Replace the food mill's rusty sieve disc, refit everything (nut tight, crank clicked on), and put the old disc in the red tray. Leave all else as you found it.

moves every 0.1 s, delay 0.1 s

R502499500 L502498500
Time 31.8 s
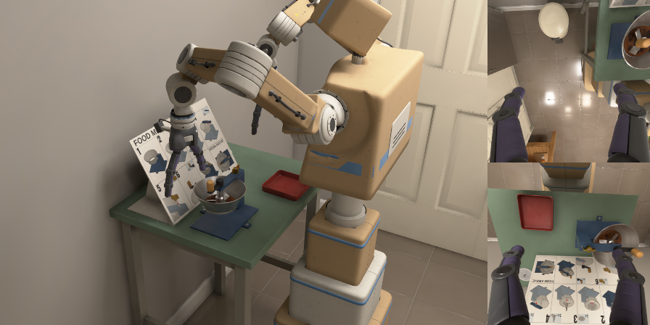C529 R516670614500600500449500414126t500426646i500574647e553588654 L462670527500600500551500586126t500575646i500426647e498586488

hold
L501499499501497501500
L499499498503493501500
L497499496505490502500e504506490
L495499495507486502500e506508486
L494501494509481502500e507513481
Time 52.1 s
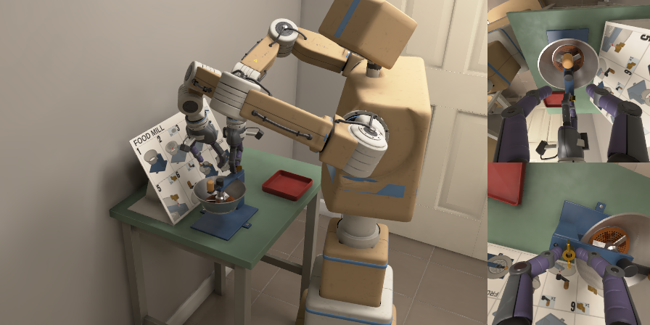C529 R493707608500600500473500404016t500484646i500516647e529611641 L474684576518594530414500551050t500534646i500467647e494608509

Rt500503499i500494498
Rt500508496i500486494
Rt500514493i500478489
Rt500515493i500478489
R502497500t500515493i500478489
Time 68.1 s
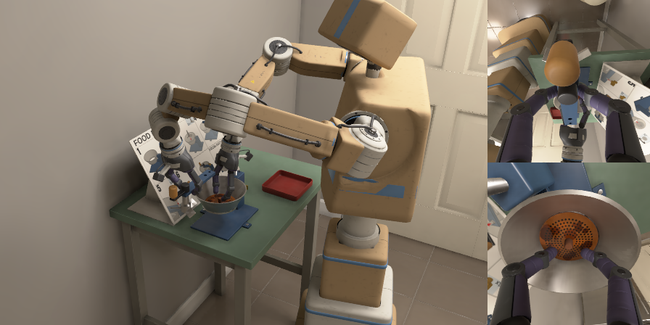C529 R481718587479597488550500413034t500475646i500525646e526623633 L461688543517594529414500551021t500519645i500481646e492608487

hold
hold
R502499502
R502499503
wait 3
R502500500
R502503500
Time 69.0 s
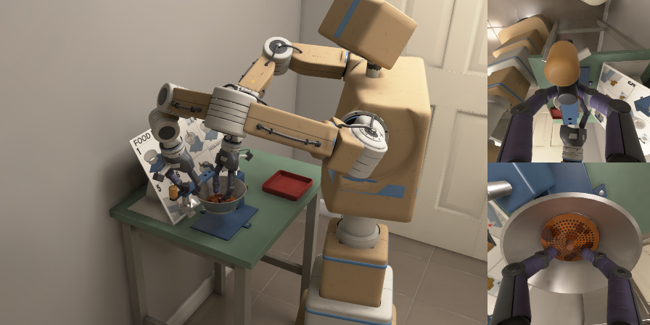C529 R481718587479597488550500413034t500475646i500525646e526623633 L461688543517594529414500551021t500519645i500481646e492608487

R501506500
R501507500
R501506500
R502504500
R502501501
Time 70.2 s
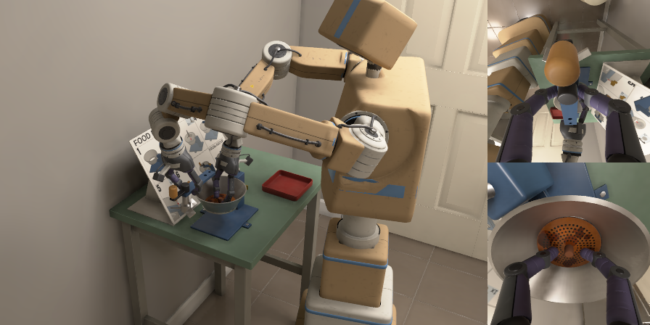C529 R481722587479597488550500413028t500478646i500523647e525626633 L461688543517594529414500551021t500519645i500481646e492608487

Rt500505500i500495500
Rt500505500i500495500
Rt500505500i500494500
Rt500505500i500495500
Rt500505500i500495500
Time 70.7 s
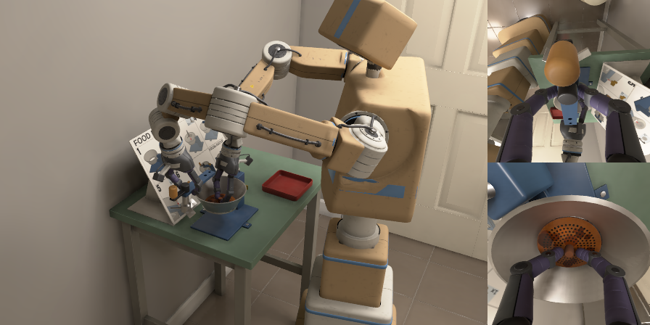C529 R481722587479597488550500413016t500485646i500517647e525626633 L461688543517594529414500551021t500519645i500481646e492608487

Rt500501500i500494500
Rt500503499i500495498
Rt500509496i500487494
Rt500515493i500480490
Rt500515492i500478489
Rt500513494i500481491
R502496500t500508497i500488495
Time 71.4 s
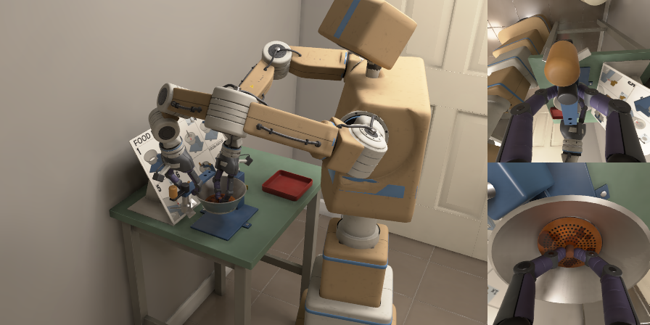C529 R481722587479597488550500413008t500489645i500513646e525626633 L460688543517594529414500551021t500519645i500481646e492608487

R502491500t500506498i500490497
R501480500
R502470502
R505462507t500508497i500489495
R509457513t500510496i500486494
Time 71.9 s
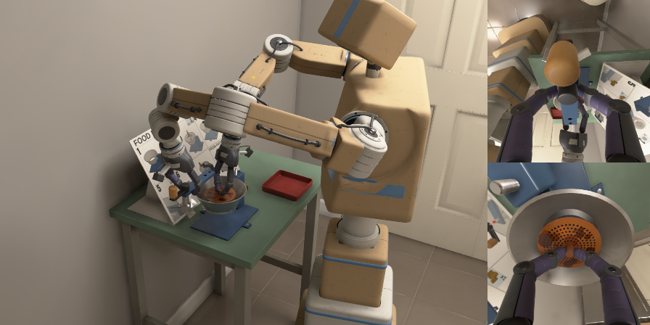C529 R481711588479597488550500413009t500488646i500514647e527618636 L460688543517594529414500551021t500519645i500481646e492608487

R516459523t500511495i500484493e512470525
R525468534t500512495i500482492e516473535
R534481542t500514494i500480491
R540491546t500515493i500478489
R543500546
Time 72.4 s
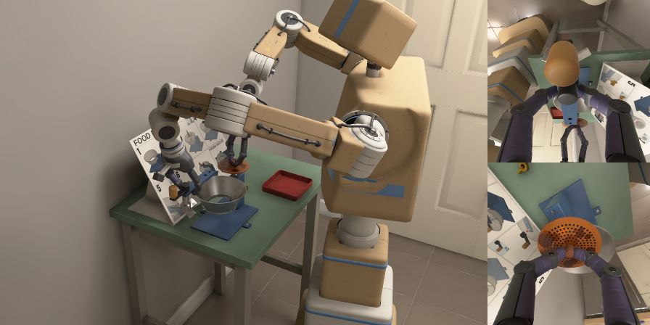C529 R493697604478597488549500413008t500489646i500513646e534607651 L461688543517594529414500551021t500519645i500481646e492608487

R545507544
R544515540e526508539
R545522537
R545527535
R546530534
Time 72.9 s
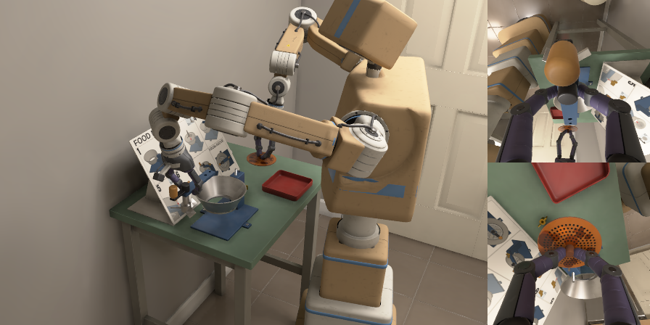C529 R519707628478597488550500413008t500489646i500513646e552612680 L461688543517594529414500551021t500519645i500481646e492608487

R543531530
R542532529e537538530 Lt500478490i500534482
R532532522e534539524
R523532515e528535515
R512525508e515524506
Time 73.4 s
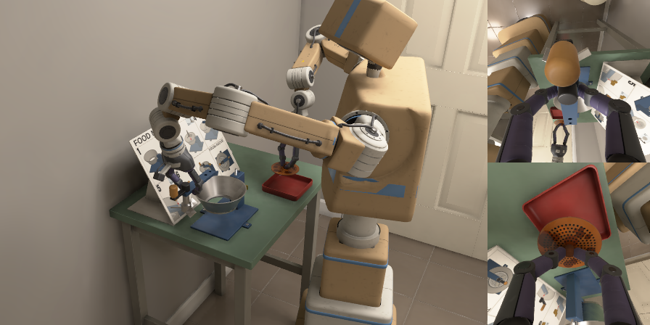C529 R538725641479597487550500413008t500489646i500513646e571631694 L461688544517594529414500551021t500519645i500481646e492608487

R505516503e503515501
R501507499e498507499 Le500501504
Re499501499
hold
hold
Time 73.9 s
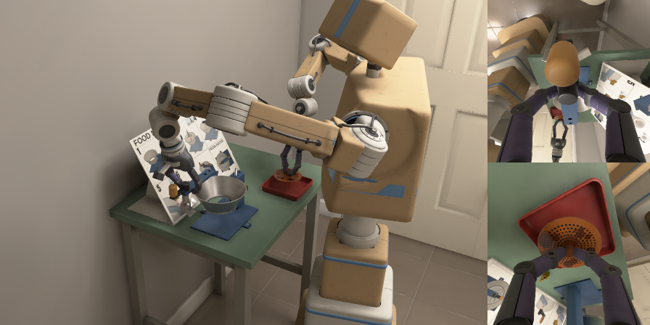C529 R539730642479597488550500413008t500489646i500513646e572635695 L461687544517594529414500551021t500519645i500481646e492607487

hold
hold
hold
R500498498
R500498497
hold
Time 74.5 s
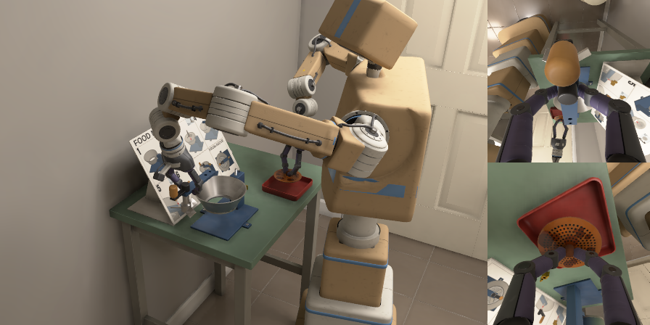C529 R539730642479597488550500413008t500489646i500513646e572635695 L461688544517594529414500551021t500519645i500481646e492608487

hold
hold
R501502499
R502507499
R502514499
R502518499
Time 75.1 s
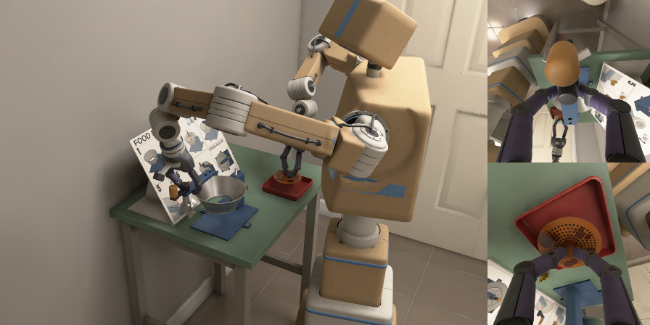C529 R539732641479597488550500413008t500489646i500513646e571638694 L461688544517594529414500551021t500519645i500481646e492608487

R502518499
R502516499
R501509499
R501504499
hold
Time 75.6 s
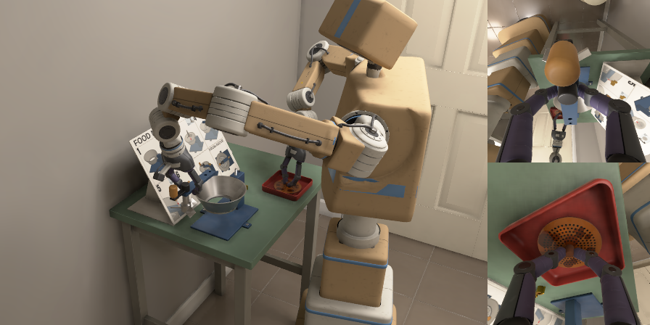C529 R539741641479597488550500413008t500489646i500513646e571643694 L461688544517594529414500551021t500519645i500481646e492608487

hold
Rt500511495i500483493
Rt500504499i500494498
Rt500499500i500501500
Rt500497500i500503500
Rt500495500i500505500
Rt500486500i500512500
Rt500484500i500514500
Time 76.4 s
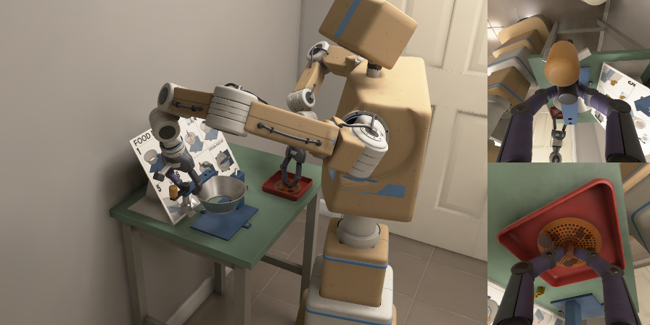C529 R539741641479597488550500413019t500483646i500518646e571643694 L461688544517594529414500551021t500519645i500481646e492608487

Rt500485500i500513500
Rt500491500i500510500
Rt500498500i500503500
Rt500506499i500492499
Rt500514498i500481496
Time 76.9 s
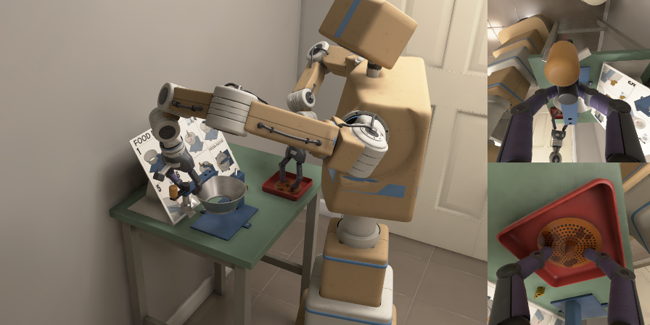C529 R539741641479597488550500413044t500469646i500530646e571643694 L461688544517594529414500551021t500519645i500481646e492608487

Rt500517496i500476493
R501497500t500514496i500480493
R501494500t500493502i500511504
R500485499t500489504i500517506
R499477501500501500500t500489504i500518506
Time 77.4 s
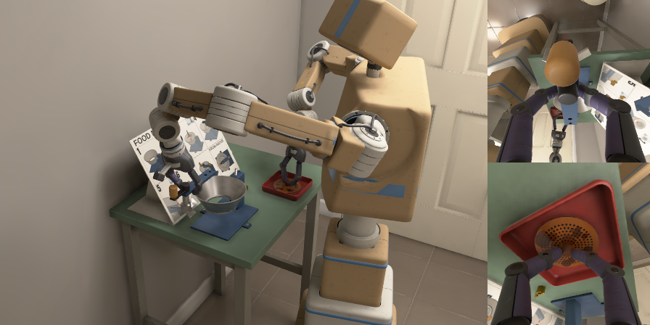C529 R539740641479597488550500413019t500480644i500515644e572642694 L461688544517594529414500551021t500519645i500481646e492608487

R493473507500504500500t500497501i500507501
R486472516500509500500i500501500
R476478527500514501500i500498499
R467484537500518501500e506487502
R463489540500520501500e499490501
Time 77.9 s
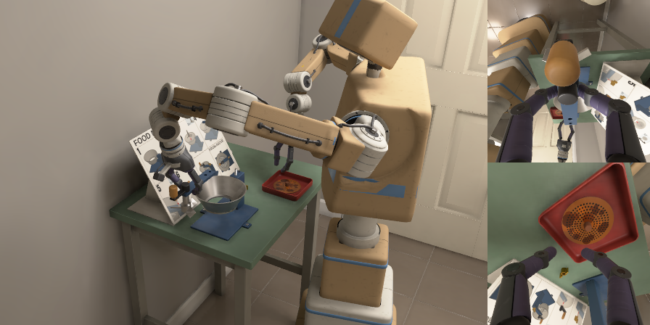C529 R529726653476597492531500405035t500474646i500526647e576633696 L461688544517594529414500551021t500519645i500481646e492608487

R460489543500522502500e496492498
R460490544501523503500e491494497
R461489543501523503500
R461489543501522502500
R461489543501522502500
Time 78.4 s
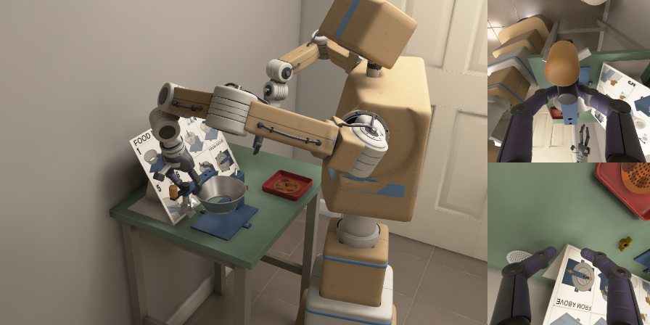C529 R506721678471596503490500401035t500474646i500525647e572630695 L461688544517594529414500551021t500519645i500481646e492608487

R461490542501522503500
R460489542502522503500
R463491541502521502500
R463494539502521502500
R470503531503516502500
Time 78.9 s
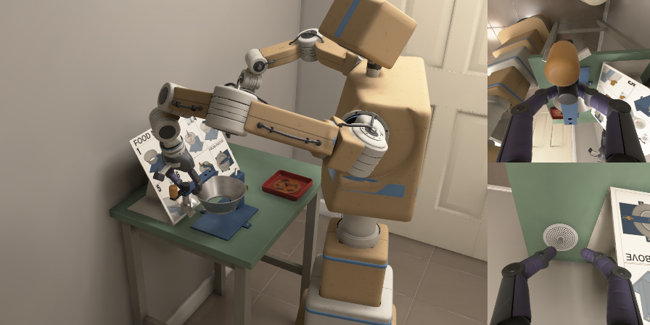C529 R485717701472595515451499413035t500474646i500525647e556631686 L461688544517594529414500551021t500519645i500481646e492608487

R478514522502511501500
R488525513502506501500
R494531506
R498527502
R500517499
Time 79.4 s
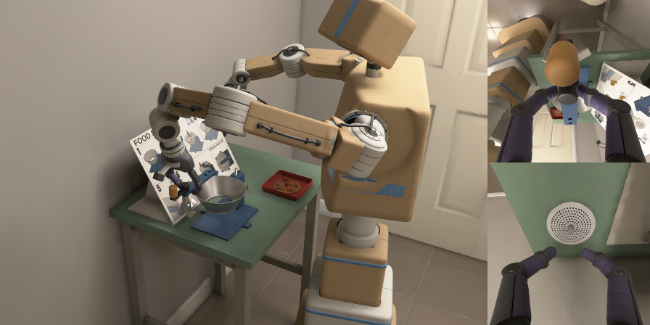C529 R477730709473594519442500419035t500474646i500525647e544642675 L461688544517594529414500551021t500519645i500481646e492607487

R501508498
hold
R503499498
hold
hold
hold
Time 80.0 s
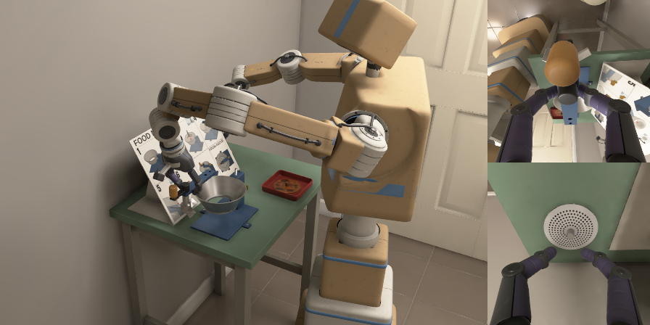C529 R477732709472594520442500418035t500474646i500525647e543645673 L461688544517594529414500551021t500519645i500481646e492607487

R504498498
R505498497
R505497498
hold
R503498498
hold
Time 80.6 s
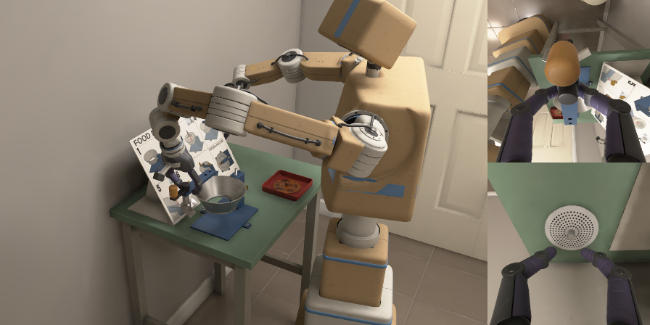C529 R477732709472594520442500418035t500474646i500525647e544644674 L461688544517594529414500551021t500519645i500481646e492608487

R503499497
R503502497
R502505498
R502510497
R502513496
R502514496e492516484
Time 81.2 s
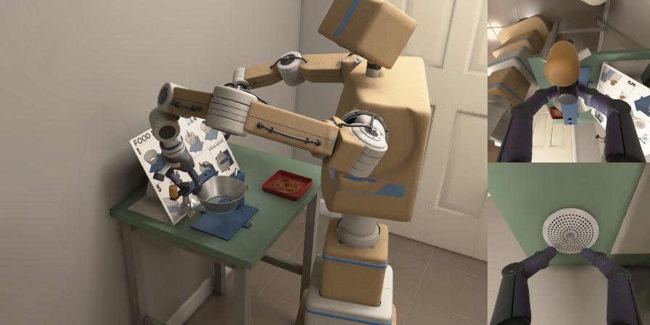C529 R477736709472594520442500418035t500474646i500525647e543647672 L461688544517594529414500551021t500519645i500481646e492607487

R502511497
R502507498
R503503498
hold
hold
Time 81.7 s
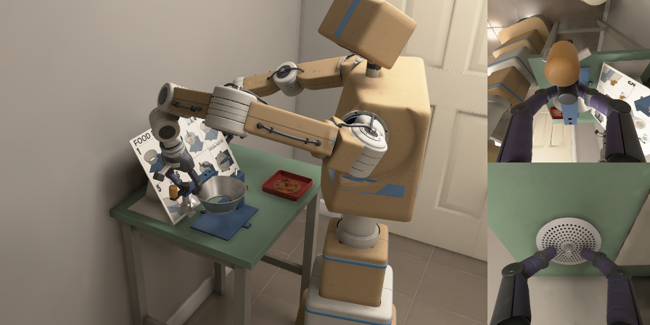C529 R477742708472594520442500418034t500474646i500525646e540653666 L461688544517594529414500551021t500519645i500481646e492608487

Rt500503500i500498500
Rt500505500i500496500
Rt500505500
Rt500505500i500496500
R504499497t500505500i500496500
Rt500506500i500496501
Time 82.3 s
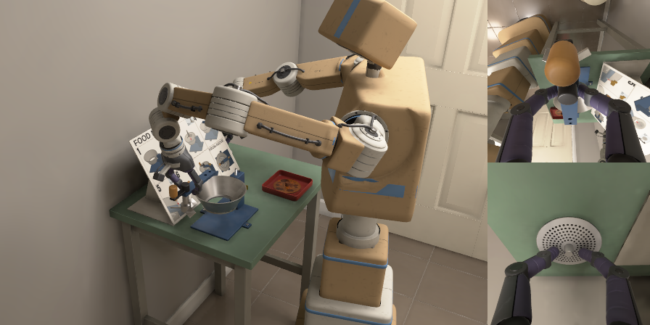C529 R477742709472594520442501418027t500478646i500522646e540653666 L461688544517594529414500551021t500519645i500481646e492608487

Rt500506500i500496501
Rt500506500i500495500
Rt500506500i500495500
Rt500501500i500494500
Ri500495500
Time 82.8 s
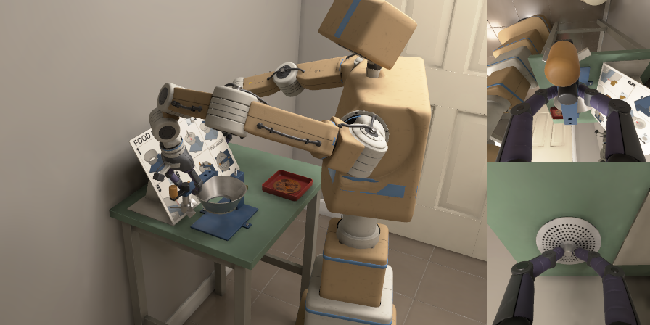C529 R477742708472594520442501419012t500486647i500515647e540653666 L461688544517594529414500551021t500519645i500481646e492608487

Rt500503499i500498499
Rt500508497i500493497
Rt500513495i500488494
Rt500513495i500485493
R504496497
R504493497
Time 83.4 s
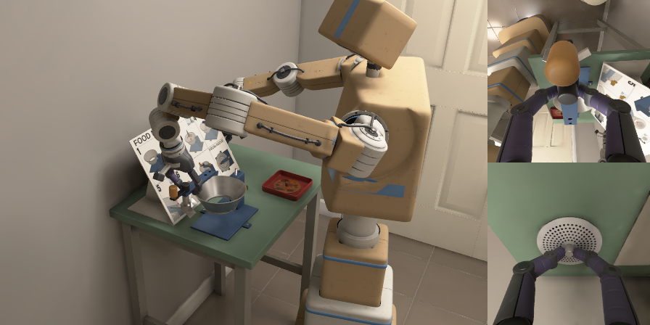C529 R477742708473594520442501418008t500488646i500513646e540653666 L461688544517594529414500551021t500519645i500481646e492608487

R505484498t500508497i500488496
R505473497t500505498i500493497
R506462496t500504498
R507456495t500505498i500492497
R512455491t500507497i500490496
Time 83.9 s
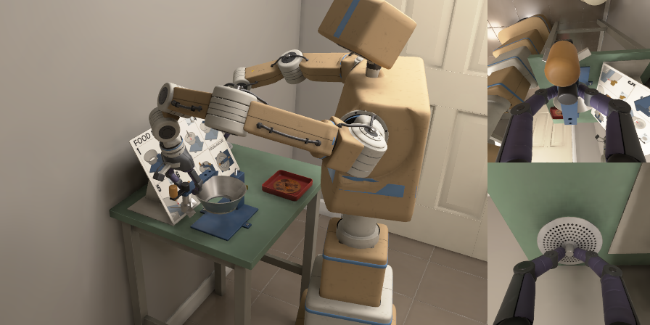C529 R477732708472594520442501418009t500488646i500513646e545643676 L461688544517594529414500551021t500519645i500481646e492608487

R518461485499499499500t500508497i500489496
R527471477499497499500t500509496i500487495
R536483468499495500500t500510496i500485494e530485521 Le499502504
R542490462499494500500t500511495i500484493
R544494459499493499500
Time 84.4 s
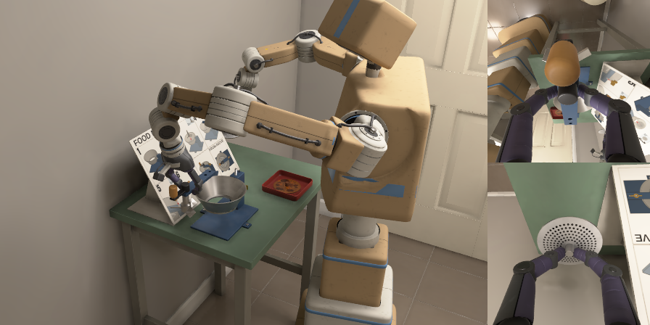C529 R488715698471594519446500416008t500488646i500513646e560630689 L461688544517594529414500551021t500519645i500481646e492608487

R543495457499493499500
R540495457499493499500
R529493454499492499500
R516489451499492499500e485492493
R503485446499491498500e470486485
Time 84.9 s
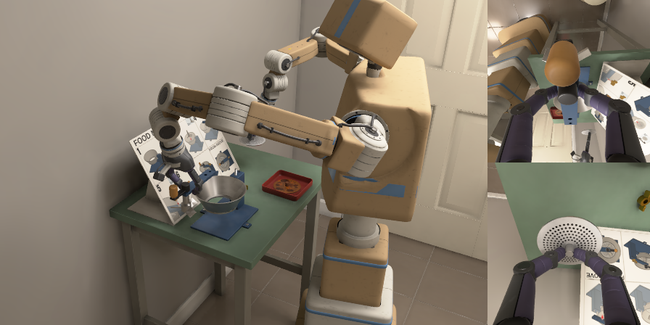C529 R509712675468594515458500409008t500488646i500513646e572628695 L461688544517594529414500551021t500519645i500481646e492608487

R492483443500490498500e458477475
R486482442500490499500e456473469
R486481443499491499500e460472464
R487481444499491499500e464478462
R486481444500490500500e467484460
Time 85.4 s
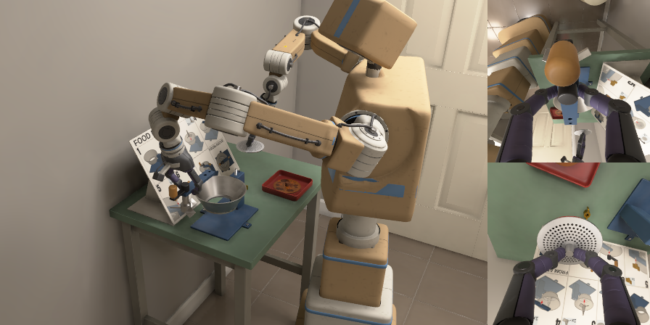C529 R504702643467594509476500403008t500488646i500513646e548614677 L461688544517594529414500551021t500519645i500481646e492608487

R484484444500491500500e470489460
R482489445499492500500e472494456
R479493445499493500500e475498456
R478497446500494501500e477502454
R478500447500494501500e480505453
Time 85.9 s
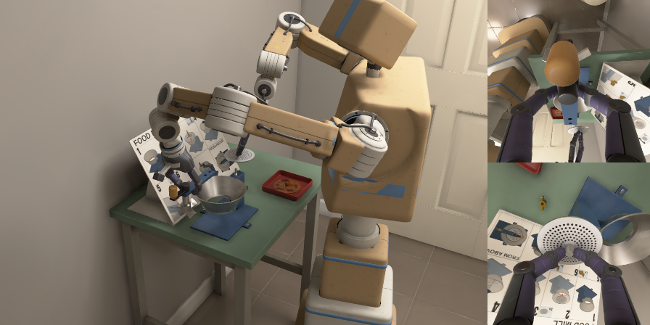C529 R494697615467594504489500401008t500488646i500513646e536610658 L461688543517594529414500551021t500519645i500481646e492608487

R478503450499494501500e484509455
R481509457499495501500e488512460
R487517469
R491524480500499501500
R494528488
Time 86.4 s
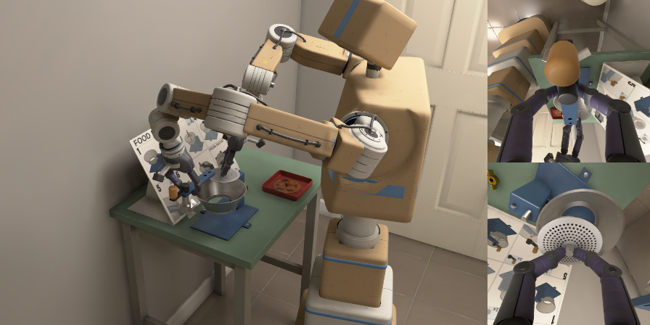C529 R483703589467594501498500400008t500488646i500513646e527617631 L461688543517594529414500551021t500519645i500481646e492608487

R498524495
R500516498
R500507500
R501502501
hold
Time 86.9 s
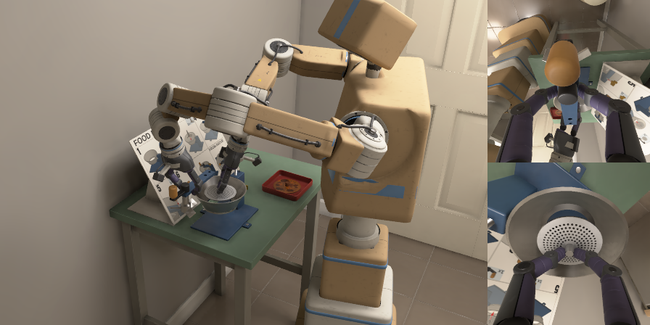C529 R481713586466594501498500400008t500488646i500513646e525623628 L461688543517594529414500551021t500519645i500481646e492608487

hold
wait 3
R501499502
R500499503
hold
hold
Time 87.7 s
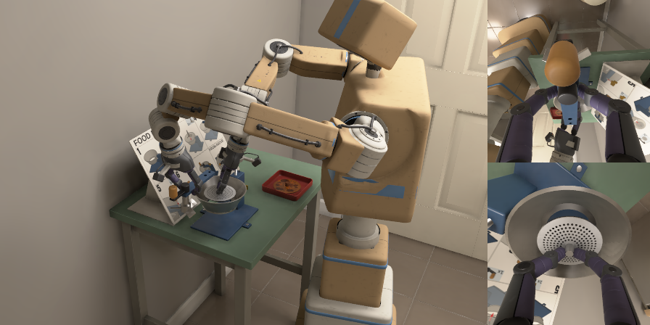C529 R480713586466594501499500400008t500488646i500513646e525623629 L461688543517594529414500551021t500519645i500481646e492608487

hold
R502501501
R502505501499500500500
R502511502
R502515503
R502514502
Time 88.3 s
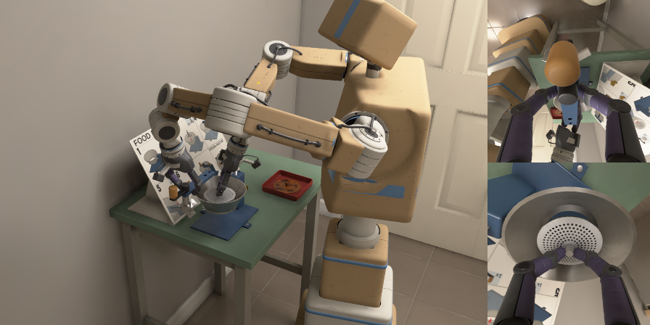C529 R481716587466594500498500400008t500488646i500513646e525625630 L461688543517594529414500551021t500519645i500481646e492608487

R502512501
R502508500
R502504500
hold
hold
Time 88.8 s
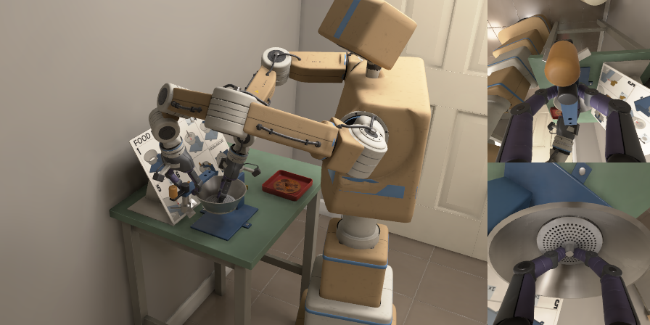C529 R481722587466594500499500400008t500489645i500513646e525630629 L461688543517594529414500551021t500519645i500481646e492608487

R501499501t500505498i500492497
Rt500499500i500499500
Rt500498500i500502500
Rt500496500i500504500
Rt500489500i500510500
Rt500487500i500512500
Rt500487500i500512500
Rt500491500i500509500
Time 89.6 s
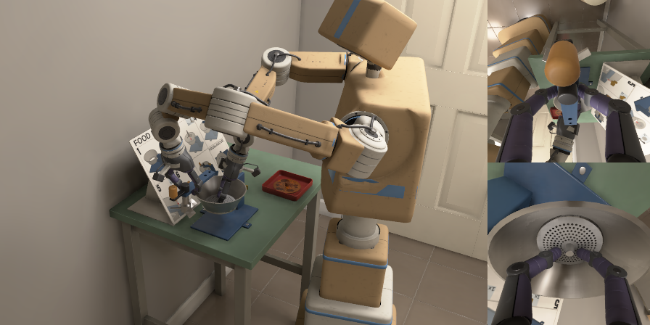C529 R480722587466594500499500400026t500479645i500521646e525630629 L461688543517594529414500551021t500519645i500481646e492608487

R502498501
R502495501t500499500i500499500
R501487501t500506499i500491498
R501477500t500511498i500484496
R502466501t500502501i500498501
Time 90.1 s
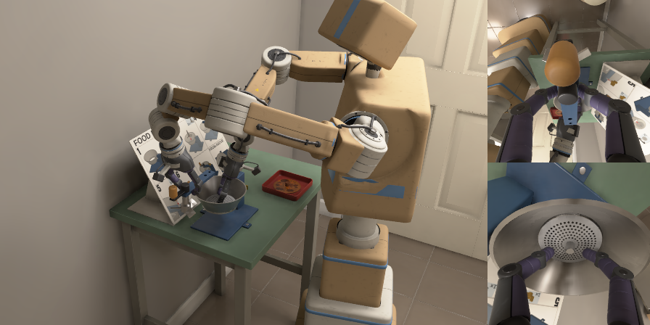C529 R480719587466594500498499400033t500474645i500524645e525627630 L460688543517594529414500551021t500519645i500481646e492608487

R502456501t500500501i500500501
R505457507500501499500i500506503
R509465518500503497500i500503501
R514477532500505494500e507482524
R519488546500508492500e510483532
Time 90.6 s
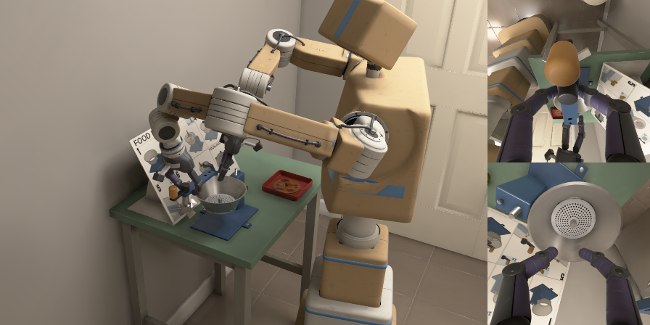C529 R483699592468595501496499400031t500476645i500523646e528614638 L461688543517594529414500551021t500519645i500481646e492608487

R523495555499509490500e513488540 L503498504
R525499559499510489500e516491542 L506498509
R524503556499510490500e517493537 L511497519
R521509552498509490500e516500534 L516497530
R516520545498506490500 L520497539
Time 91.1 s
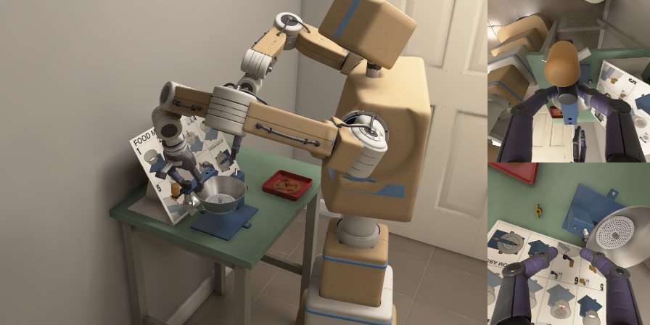C529 R495699621485599503478499402031t500476645i500524647e537609660 L463688549517594529414500551021t500519645i500481646e492608491

R510535537498503491500 L522498543
R504543527499502493500 L522498544
R502548518499501495500 L523497545501500499500
R502545510500500497500 L522497543
R502542505 L522498542
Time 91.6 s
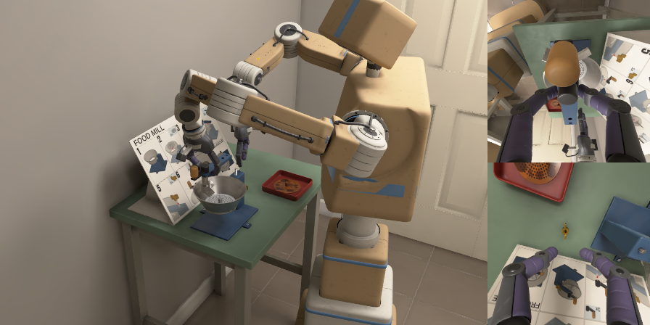C529 R498720637500600500474499404031t500476645i500524647e536625665 L474687573518594529414500551021t500519645i500481646e493610508

R501533500500500500500 L519503536
R501523499 L516511529
R501512499 L510519517
L505525507501499500500
R501499498 L502525501
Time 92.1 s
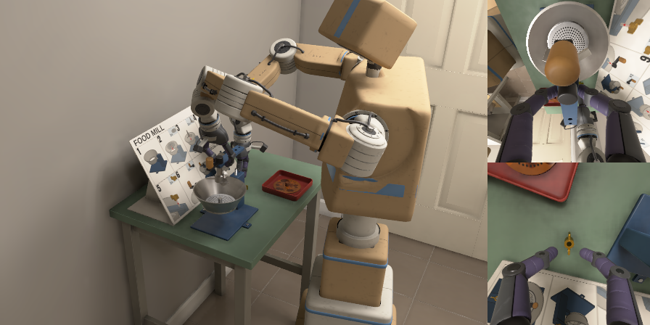C529 R498735638500600499474500404031t500476645i500524647e535633663 L482694590518594529414500551021t500519645i500481646e496616520

L501520498
L501514498
L501509498
L501504498
hold
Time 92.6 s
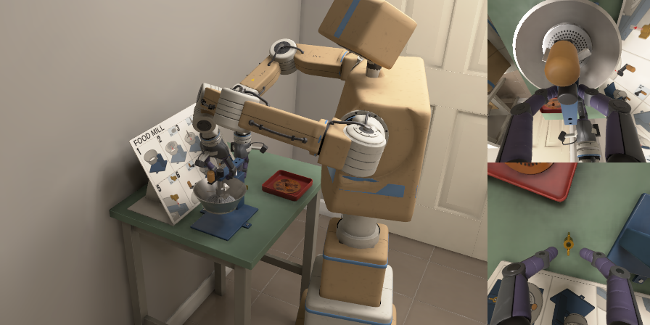C529 R498734638500600499474500404031t500476645i500524647e535633664 L482704590518594530414500551021t500519645i500481646e495621520

hold
hold
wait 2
R501498497 L501498497
hold
L501498497
